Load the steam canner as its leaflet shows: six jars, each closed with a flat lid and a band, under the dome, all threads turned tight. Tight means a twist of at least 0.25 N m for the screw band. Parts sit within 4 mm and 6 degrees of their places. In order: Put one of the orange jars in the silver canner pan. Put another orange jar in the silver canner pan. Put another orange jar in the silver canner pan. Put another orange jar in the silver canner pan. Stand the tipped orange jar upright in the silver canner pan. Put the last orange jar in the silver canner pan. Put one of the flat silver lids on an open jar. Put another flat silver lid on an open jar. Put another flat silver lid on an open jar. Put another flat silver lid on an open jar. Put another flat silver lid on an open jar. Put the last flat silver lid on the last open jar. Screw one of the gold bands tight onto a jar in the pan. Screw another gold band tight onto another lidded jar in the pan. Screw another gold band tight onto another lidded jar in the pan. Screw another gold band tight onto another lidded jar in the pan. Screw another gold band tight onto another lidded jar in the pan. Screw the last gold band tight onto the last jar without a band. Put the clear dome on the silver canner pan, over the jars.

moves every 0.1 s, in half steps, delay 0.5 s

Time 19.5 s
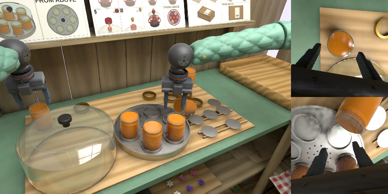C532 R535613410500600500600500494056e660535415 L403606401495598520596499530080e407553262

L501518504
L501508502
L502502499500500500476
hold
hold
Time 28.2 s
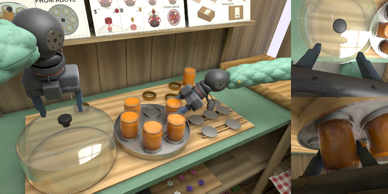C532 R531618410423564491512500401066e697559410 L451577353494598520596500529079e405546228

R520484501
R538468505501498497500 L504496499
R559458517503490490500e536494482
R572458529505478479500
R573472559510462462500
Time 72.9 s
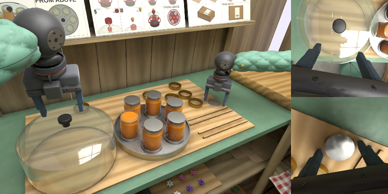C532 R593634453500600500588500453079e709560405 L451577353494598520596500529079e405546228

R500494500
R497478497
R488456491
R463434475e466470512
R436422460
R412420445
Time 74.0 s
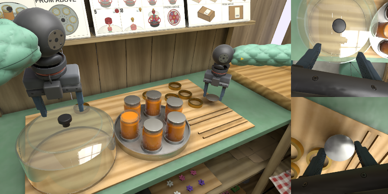C532 R586623449500600501588500453065e705555406 L451577353494598520596500529079e405547228

R392464431e388472520
R390468427e385476517
R393474429e383480513
R392480427e380486510
R392486427e381490505
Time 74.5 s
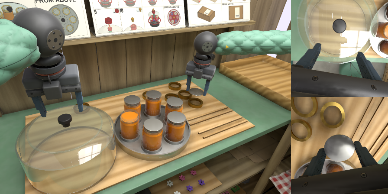C532 R562609435500600501588500453065e684545412 L451577353494598520596500529079e405546228

R392492427e379492500
R393498422e377496496
R395502423e373500491
R402506425e381504488
R411508432e393508486
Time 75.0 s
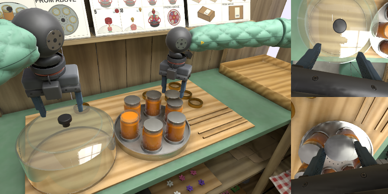C532 R530601415501600501588500453065e657537416 L451577353494598520596500529079e405546228

R433506446e414510487
R456504463
R483500483
hold
hold
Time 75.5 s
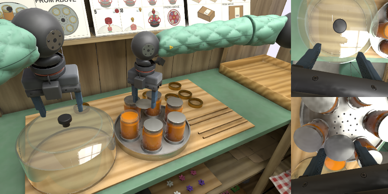C532 R503601396501600500588500453065e627534414 L451577353494598520596500529079e405546228

hold
hold
hold
hold
hold
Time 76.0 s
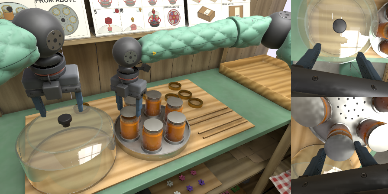C532 R492603388500600501588500453065e616534412 L451577353494598520596500529079e405546228

hold
R506506500
R506514500
R504514499
R502506499500500500511
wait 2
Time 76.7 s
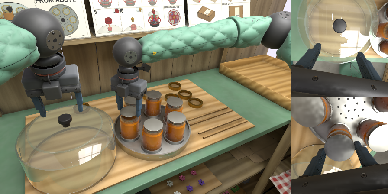C532 R492603388500600500588500453065e616534412 L451577353494598520596500529079e405546228

hold
R504496499 L503496503
R506490498 L497498520
R510482498496502501500 L491500544
R521478499489504506500 L481508577497500499500e503490573
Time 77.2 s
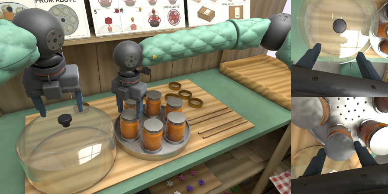C532 R492605388500600500588500453070e616536413 L451577353494598520596500529079e405546228

R535480498481508511500 L474516603495500498500e507486595
R547484495470512517500 L472528617496500499500e511494611
R553486493462516525500 L472538617496500499500e513502610
R557488492457518528500 L473554612496500499500e515512610
R557488492456520531516 L477566606496500499504e518516606
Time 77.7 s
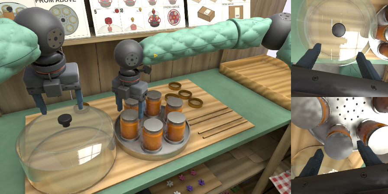C532 R493604388500600500588500453076e617536413 L450577355494598520596500529079e405545232

R557490492455520534500 L481580599496500499500e520526606
R556490495455520535500 L484588589496500499500e520536601
R554490497456520537500 L485596582495500498500e522544601
R554490497457520539500 L487602579493500498500e526548599
R552490498461520538500 L488602579493498498500e532550603
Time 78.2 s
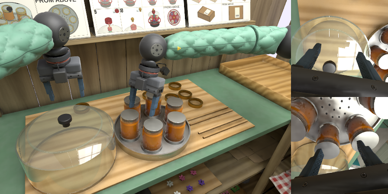C532 R504600387482595475582501443076e639547419 L442586385496599515596499529079e408543256

R549490499466518536500 L489598581493498498500e539548605
R540492500471514532500 L487578586493500498500
R532494501478512527500 L483550587493500498500
R523494500484510521500 L484526574493500498500
R516494498490506514500 L489506551
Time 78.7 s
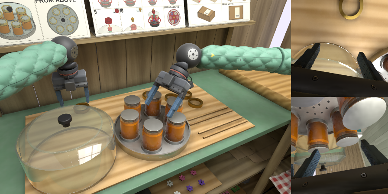C532 R517598386449569449570500429092e672570419 L438610408498600508596499529083e413551279

R508494497494502507500 L493494522
L496494506
hold
hold
hold
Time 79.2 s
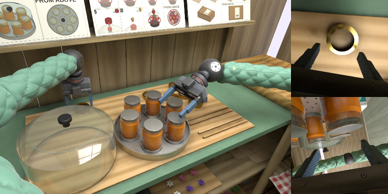C532 R527597387427541445560500420092e692587413 L434628430500600500596499530083e423560303

hold
R499498496 L499496496
R496498495 L497496497
hold
hold
hold
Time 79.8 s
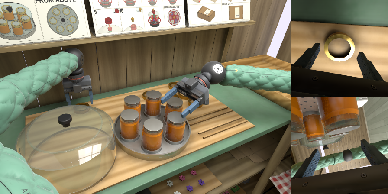C532 R528597387426537444560500420092e694590412 L433628433500600501596500529083e425560306

L503516497498500501500e513514523
L505534496498502501500e513520523
L503534497
L501516497500500500474
hold
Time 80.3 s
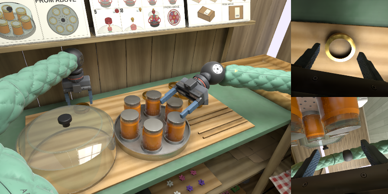C532 R528597387426537444560500420092e694590412 L433628433500600501596500529083e425560306

R501496496 L501498497
hold
hold
hold
L501494497
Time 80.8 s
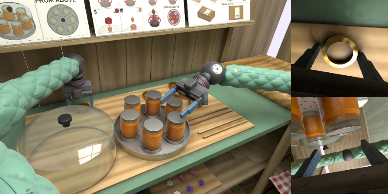C532 R528597387426537444560500420092e694590412 L433634433500600499596500529083e425562307

L508482493
L520470484500496500500
L542458463500484500500
L567452445500470500500e488474474
Re491502503 L584444433500456500500e486466467
L592440432499448498500e490466474
L595436433499442498500e494464479
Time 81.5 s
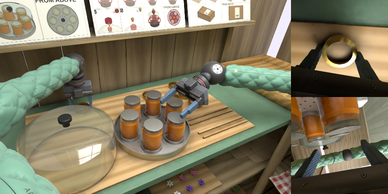C532 R528597387426537444560500420092e694589412 L434633433500600499596500529071e425562306

L592434438499440498500
L593430440499438498500
L594428442499440498500
L596426443497440499500e510458498
L596432443497442499500e513454500
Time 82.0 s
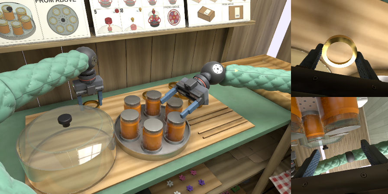C532 R528597386426537444560500420092e694589412 L451621420499600500583500555071e420553297

L599442438499442498500e516454503
L601458433499442498500e513462500
L600478425499444498500e511470500
L599498421500446500500e510478503
L588516421500448500500e508486504
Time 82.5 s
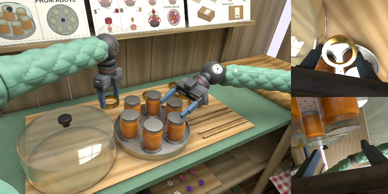C532 R528597386426537444560500420092e694589412 L474604405500600500544500590071e420542291

L579524426499454498500e507492506
L558522443499466498500
L539516460499476498500
L518508479
hold
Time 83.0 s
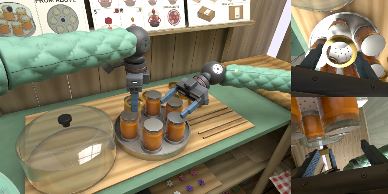C532 R528597386426537444560500420092e694589412 L499596388500600500496500600071e422530288

hold
L501496497
L501498497
L499510498
R499496498501500502500 L499522498
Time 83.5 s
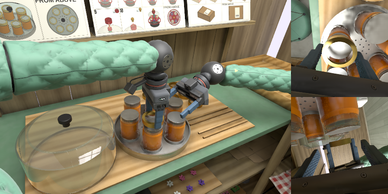C532 R528597386426537444560500420092e694589412 L513601375500600500468500595071e423528288

L499526498
L499522498501500502500
L499514498
L499504496500504500500
L499506496500534500500e499514509
L499506496500568500500
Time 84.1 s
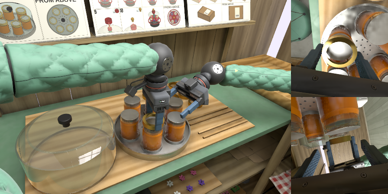C532 R528597386426537444560500420092e694589412 L513603375501600500469500595071e423529288

L499506498500596500500
L499506498500610500500e493536511
L499506498500614500500
L499506496500616500500e493534509
L499506496500618500500
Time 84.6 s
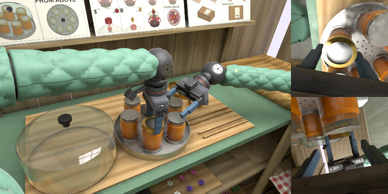C532 R528597386425537445560500420092e694589412 L513606375500600500477500597071e423531289

L499506496500616500500e495530508
L499506496500618500500
L499506496500620500500
L499506498500618500500e495534510
L499506498500618500500
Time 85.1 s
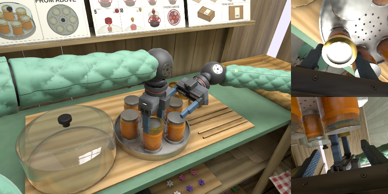C532 R528597387425537444560500420092e694589412 L513606375500600500557500582071e421537290

L499506498500618500500e496528508
L499506496500620500500
L499504496500620500500
L499504498500620500500e496530508
L499504498500618500500
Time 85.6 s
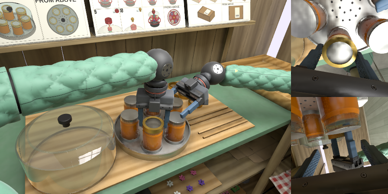C532 R528597387425537445560500420092e694589412 L513607375500600500598500483071e419544291

L499504498500620500500e499526509
L499504498500618500500
L499504498500618500500e498526507
L499504498500618500500
L499504498500616500500e502526510
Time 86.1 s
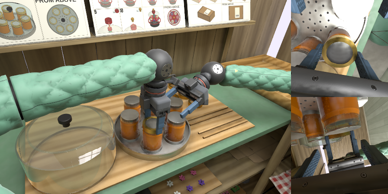C532 R528597387425537445560500420092e694589412 L513607375500600500535500406071e418549292

L499504498500620500500
L499504498500620500500e501522508
L501504496500620500500
L501504496500618500500e500522506
L501504496500610500500
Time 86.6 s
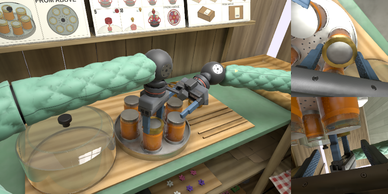C532 R528597387425537445560500420092e694589412 L513607375500600500437500422071e418554292

L499502498500596500500
L499488498500560500500
L499470498500518500500e504490505
L499440498500470500500e504464501
L501420496500432500500e506452498
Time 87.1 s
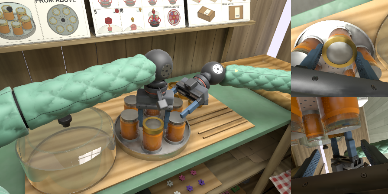C532 R528597387425537444560500420092e694589412 L513607375500600500401500516071e418558293

L501414496503406501500e508452499
L499424498501392502500e508452499
L497444499500384500500e508458497
R497500497 L499466498500382500500e508464497
R487502488 L499482498500382500500e505472496
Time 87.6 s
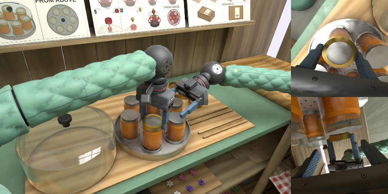C532 R528597387425537444560500420092e694589412 L513603376500600499414500550071e418557293

R475504479 L499488498500384500500e505472496
R463506469502500499500 L499494496500382500500e505476496
R454508462 L499496496501384502500
R451502460 L499496496500384500500e508476497
R455500463 L499494496500384500500
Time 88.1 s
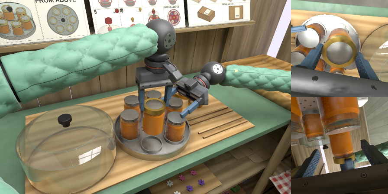C532 R528597386425537444560500420092e694589412 L513587375500600500409500459071e420544291

R463498469 L501494496500382500500e507472495
R473498474 L501494497500384500500
R483496483 L501494497500390500500e510472498
R487496488500500500464 L501494497500402500500
R493496494 L501494497501440502500
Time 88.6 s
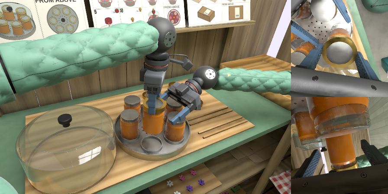C532 R519599380426537445560501420092e684589415 L513587375500600500478500402071e421536289

R499498496
L501496497500496500500
L499494498500506500500
L499494498500540500500e497516510
L499494498500578500500
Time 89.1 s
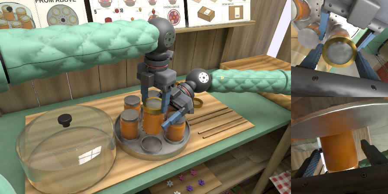C532 R511599374426537445560501420091e677587417 L512587375500600500576500435071e423528287

L499496498500606500500e493536515
L500496500500614500500
L501494497500616500500e493540515
L501496497500618500500e495536515
L501494497500618500500
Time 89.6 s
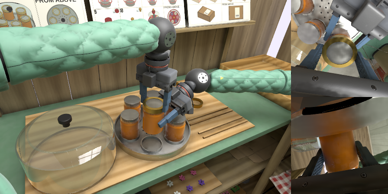C532 R511599374426537445560500420067e677587417 L512587375500600500577500436071e423528287

L501494497500620500500e495536515
L501496497500620500500
L499496498500616500500e496534512
L499496498500616500500
L501494497500620500500e498532513
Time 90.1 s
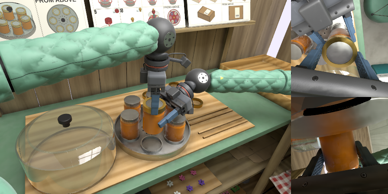C532 R511599374426537445560500420067e677587417 L512587375500600500489500401071e421536289

L501494497500618500500
L501494497500612500500e501530515
L501494497500594500500
L501496497501574502500
L502498499501552502500e498516507
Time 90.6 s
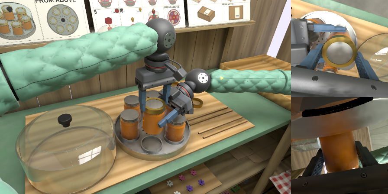C532 R511599374425537445560500420067e677587417 L512587375500600500408500461071e420544291

L502500499500532500500
L501496497500520500500
hold
hold
hold
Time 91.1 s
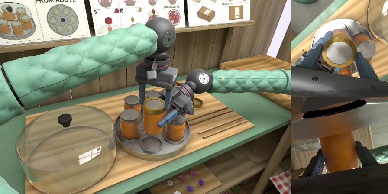C532 R511599374424537446558500419067e677586417 L513587375500600500411500545071e419550293

hold
hold
R503494497
hold
hold
hold
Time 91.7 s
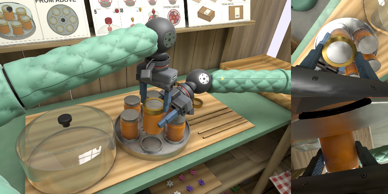C532 R511599374424537446558501419066e677586417 L513587375500600500417500556071e419551294

R501496497500496500526
hold
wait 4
R515494507
R539492526
R560490542 L501512497
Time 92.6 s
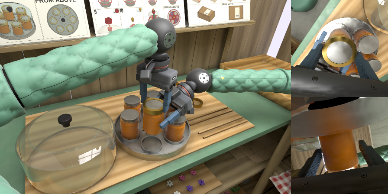C532 R511599374425538446559501419093e677586417 L513587375500600500419500558071e419551294

R569490549e561514480 L501544497498500501500
R561490544e555508482 L501570496
R543492531 L499578496
R520494514 L499562496e497534503
R508496504 L499544496
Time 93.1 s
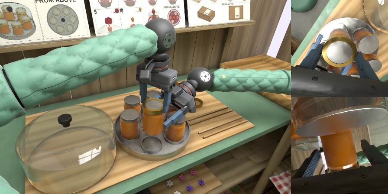C532 R515598377425537445559500420092e681588416 L512587375500600500419500558071e419551294

L499520498
L499510498
R499496498 L499504498500500500512
hold
hold
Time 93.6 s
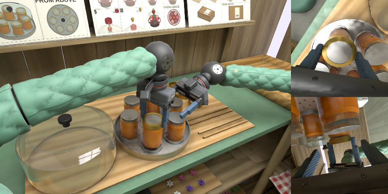C532 R527597386425537445560500420092e694589412 L513604375499600499419500558071e418559294

hold
R501496508501500497500 L499490498502498499500
R505492530504500494500 L501476497502492499500
R506488562509500488500 L500472500506470498500
R507486595515500482500 L501478502513438495500e496494489
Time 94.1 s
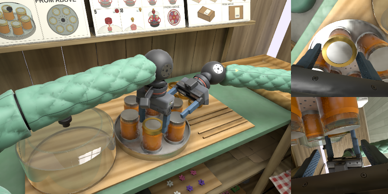C532 R528597386425537445560500420092e694588412 L513607375499600499419500558083e418561294

R502492614519500476500 L499488503519412493500e491496480
R496500623522500473500 L497490503522400496500e494488485
R485516621523500470500 L493492505522396501500e501486497
R474534616524500468500 L493492505523396504500e507480508
R463552607527500464492 L493492505522396507500
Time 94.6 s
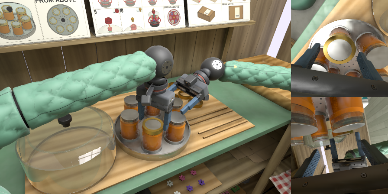C532 R529596393427542446560500420092e694586412 L513604375500600501414500551083e418559293

R455566598530500461500 L490492502519394512500
R451576588532500459500e377462519 L489494498516394515500
R448584585537500455500e362456514 L488492496516390520500
R453582586542500451500 L489492493510388522500e548472568
R462574588543500448500 L492496490505388524500e551478571
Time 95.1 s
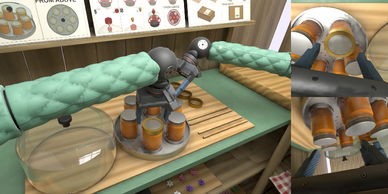C532 R527599424440567455560500420092e681575417 L512602377493598517405499467083e417555290

R475552584538502452500 L492490490501390525500e550480567
R486532567530500461500 L497494486496388525500e550480561
R497516544523500475500 L501494485491390522509e549458546
R501502521514500486500 L505492483487390522500e548434531
L507490485483392519500e561398520
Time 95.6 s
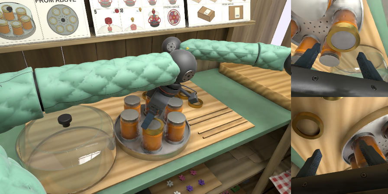C532 R515619448471593478561500421084e651564421 L509602377463592510474500404083e425547302

R501498497 L512492487481392513500e565386510
L514490491480390509500e539430503
L514492493479388506500e498494494
L514496497477390500500e459544481
L517494500477390496500e435564462
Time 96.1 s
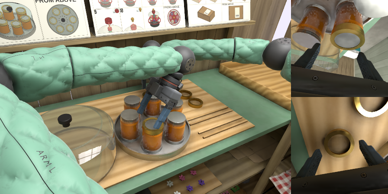C532 R512627463499600498560500420084e631556420 L507601375455583468557499418083e437535314

L520494503479390490500e406606441
L521492505482388485500e397610416
L516492509482390481500e407586398
L514490516488390479500e414578382
L513494519492392477500e417596373
